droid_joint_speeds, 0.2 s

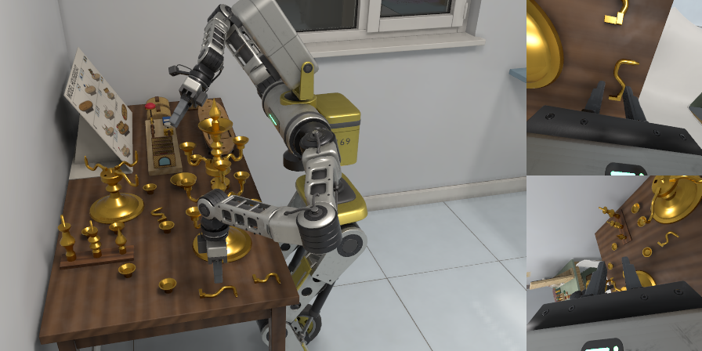R joints 149 47 -117 136 -90 47 116, 385 -69 1113, 61 42 -68, -14 -78 -61, 28. L joints 74 74 -88 126 -102 82 -133, 337 287 837, 0 0 -100, 11 99 0, 33. Torso joints 363. Base. Camera 484 1371 1743, -21 -84 -50, -97 25 -1

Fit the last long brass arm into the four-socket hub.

[-0.01, -0.03, 0.01, 0.00, -0.02, 0.00, 0.04, 0.74, 0.00, 0.00, 0.00, 0.00, 0.00, 0.00, 0.00, 0.70, 0.000, 0.000, 0.000, 0.00]
